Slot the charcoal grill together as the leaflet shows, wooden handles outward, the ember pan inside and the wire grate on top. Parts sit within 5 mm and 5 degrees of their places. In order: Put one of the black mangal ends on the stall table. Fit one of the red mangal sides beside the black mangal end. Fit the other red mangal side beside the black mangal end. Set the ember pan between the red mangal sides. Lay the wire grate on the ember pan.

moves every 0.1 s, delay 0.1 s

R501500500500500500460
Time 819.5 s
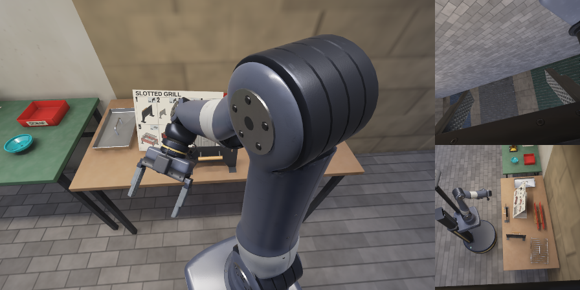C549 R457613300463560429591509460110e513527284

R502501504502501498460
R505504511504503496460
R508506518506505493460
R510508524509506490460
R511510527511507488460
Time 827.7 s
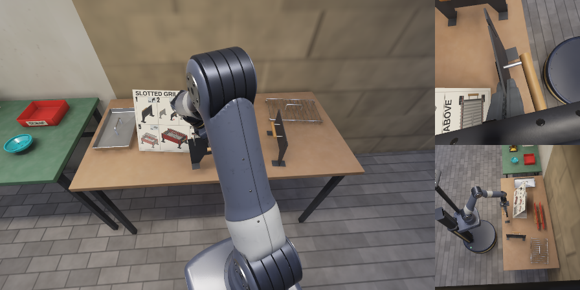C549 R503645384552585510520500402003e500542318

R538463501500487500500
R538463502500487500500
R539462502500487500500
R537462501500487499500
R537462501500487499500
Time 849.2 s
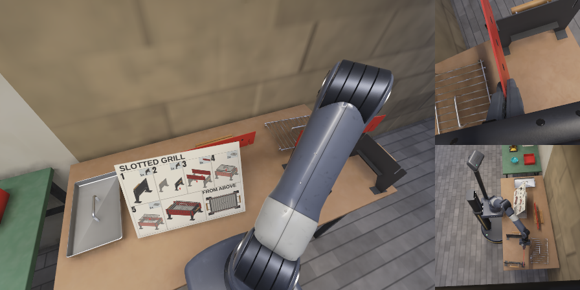C549 R626641393549586512523500403003e556551323

R499515499
R499517499
R499517499
R498514499
R498512498
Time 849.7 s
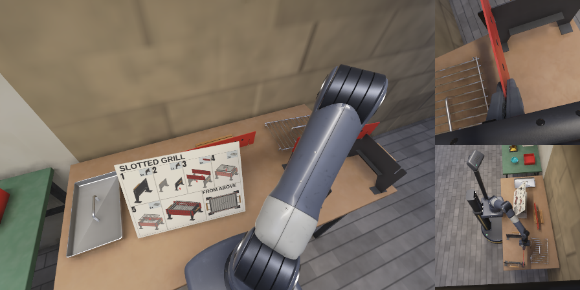C549 R626651393549586511522500403003e558555326

R499509499
R499510499
R498511499
R498512498
R498511498
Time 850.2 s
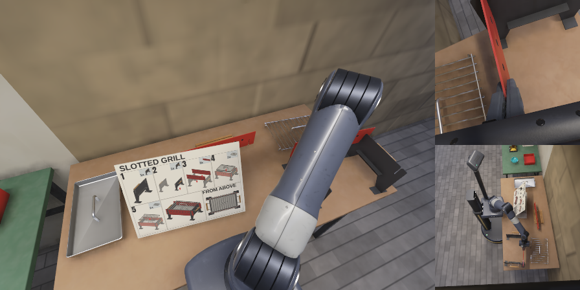C549 R626658393549586512522500403003e559558329

R498511498
R499510499
R499508499
R499503499
hold
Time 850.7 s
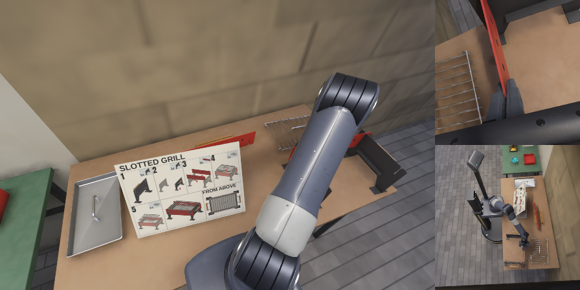C549 R626664393549586512522500403003e561561331

hold
R499501499500500500516
R499500499
hold
hold
hold
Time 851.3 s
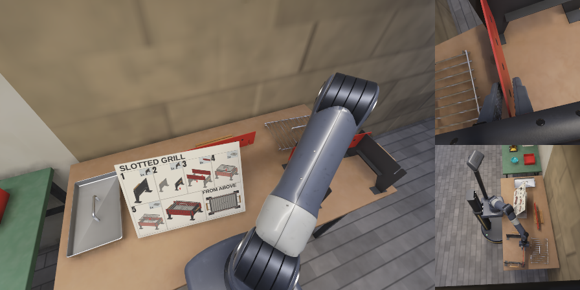C549 R626664393549586511522500403019e561561331

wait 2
R497486499500500500540
R493473498500499500540
R482467498500499500540
R471468500
R458473502500499500500
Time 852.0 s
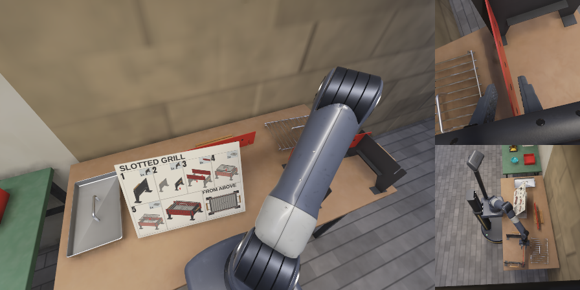C549 R622655393549586512523500403038e557555328

R450481504500499501500
R446487504500499501500
R447490504499499501500
R445493504499498501500
R444497504
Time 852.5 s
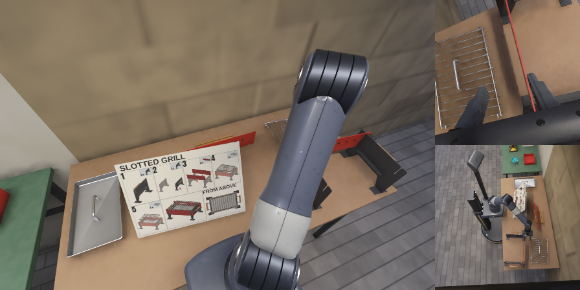C549 R596645395548587513525500403060e542546324

R446501504500499501500
R445504504500498501500
R445506504
R446508504499499501500
R447510504499498501500
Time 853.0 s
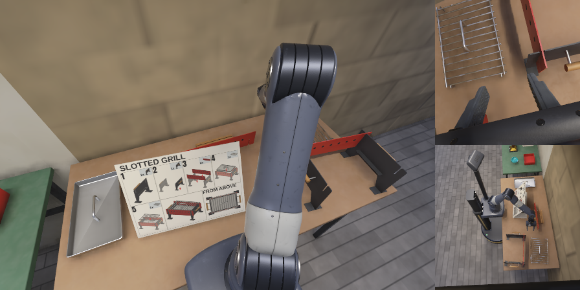C549 R566646398547587514528500404060e529543324

R447511504500498501500
R446511504500498502500
R446511504
R446511504500499501500
R447511504500498501500
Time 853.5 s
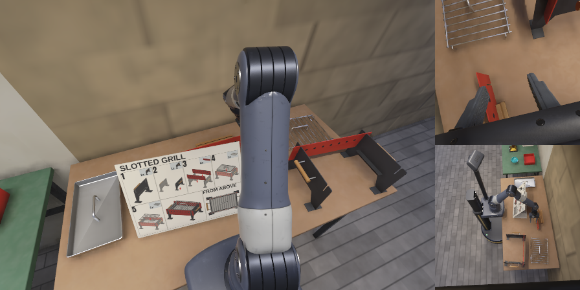C549 R539652401545588514531500405060e516546328

R448510504
R447511504499498501500
R453513504
R461516504500499501500
R475518502
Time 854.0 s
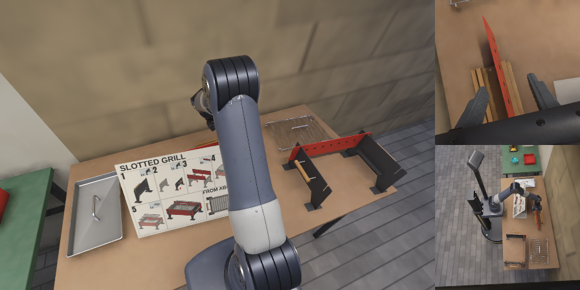C549 R508659404544589515534499406060e502553333

R488519501
R498512500
hold
hold
hold
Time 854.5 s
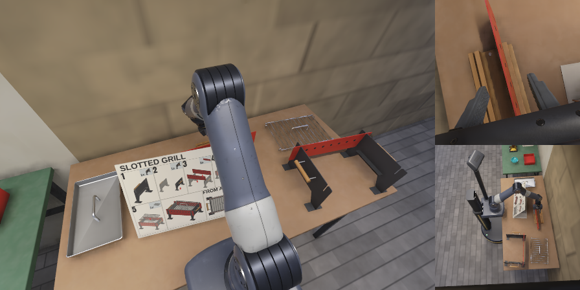C549 R501666405543589515534500406060e497558336

R500499500
hold
R501504500500499500464
R503513500
R505520501
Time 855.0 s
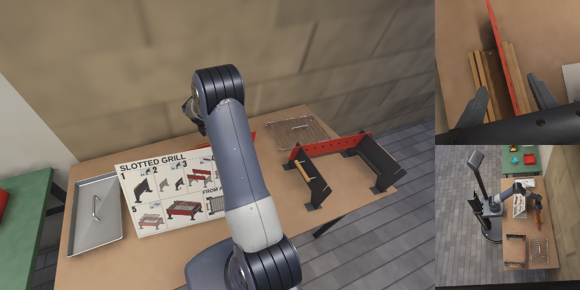C549 R501668405543589516535500406056e497559336

R505523502
R504522502
R504518501
R503512500
hold
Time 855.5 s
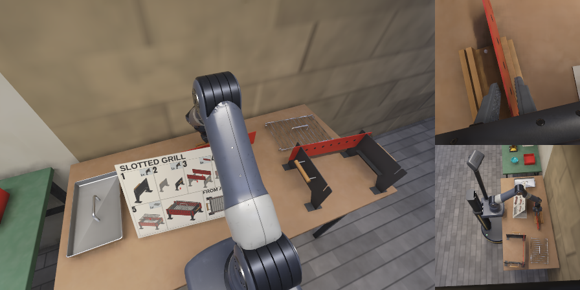C549 R503679406543589516535500406024e496565341

hold
hold
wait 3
R502499499
hold
R501499500
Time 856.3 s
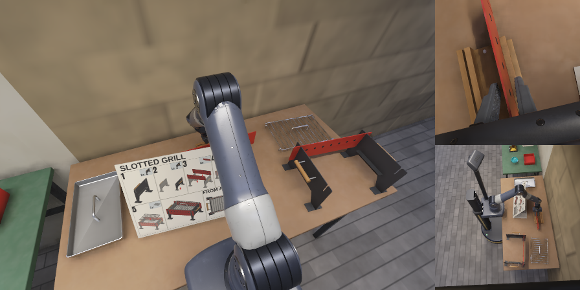C549 R503680406543589516535500406024e497566342

hold
hold
R501500499500500501476
hold
hold
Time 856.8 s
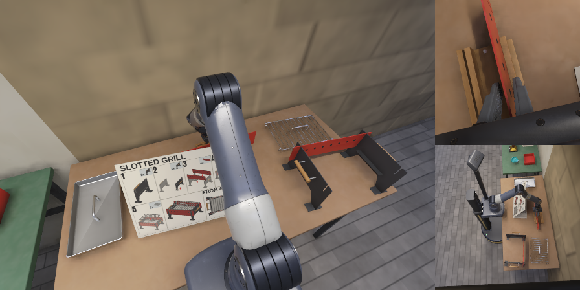C549 R503680406542589516535500406015e497566342

R500499499
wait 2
R500497499
R500490499
R500481499
R500474499
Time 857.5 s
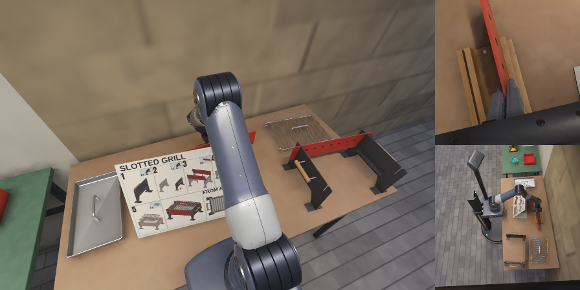C549 R503679406542589516535500406003e497565341

R501472500
R501474500
R500479500
R500488499
hold
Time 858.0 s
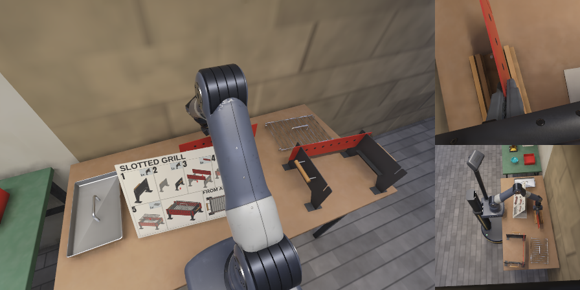C549 R503667406542589516535500406003e499558337

hold
hold
R511493498
R523488496500501500500
R534483494
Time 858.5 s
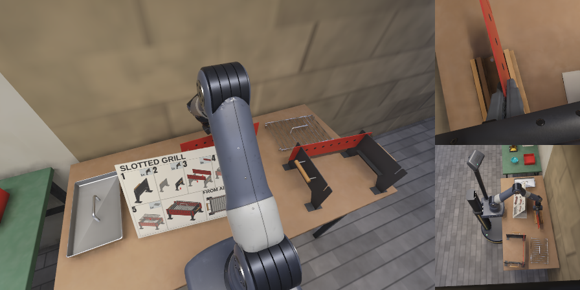C549 R507665406542589516535500406003e500557336

R541480493
R545478493500502499500
R547477492
R548477492500502500500
R549477492
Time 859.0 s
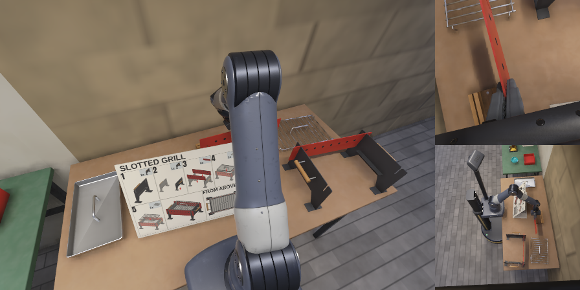C549 R530655402543589514533500405003e512549330

R548477492
R548477492501502499500
R548477492
R548478491500502500500
R548480488
